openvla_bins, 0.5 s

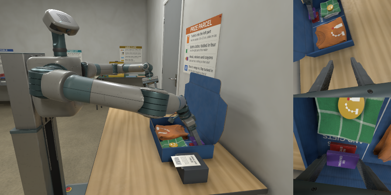R 289 248 945, 44 85 29, -13 -26 96, 90. L 57 -3 1294, 19 96 -20, -98 20 1, 52. Base. Camera 1302, 1 -97 -26

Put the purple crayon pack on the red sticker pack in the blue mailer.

128 138 130 128 128 128 173 128 128 128 128 128 128 104 128 128 128
